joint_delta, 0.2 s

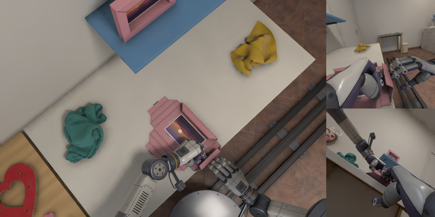R joints -44 23 -23 100 33 54 -26, 279 -185 768, 88 8 -47, 46 4 89, 59, tips 15 9 125, 21 84 126, 4 82 125, -12 84 121, -27 87 109. L joints 45 11 -85 79 108 -38 -38, 337 -186 793, -48 -37 -80, -19 93 -32, 0, tips 21 -44 80, 17 -48 124, 6 -44 74, -10 -40 66, -23 -39 60. Torso joints 720. Base. Camera 389 -26 1816, 18 -16 -97, -67 -74 0

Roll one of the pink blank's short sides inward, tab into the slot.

R501502503507503493500505t500500500i500500500m500510501r500502500l500500500 L490490491475492501491500t500500500i496485503m500500500r500500500l500500501 T499 B500500500
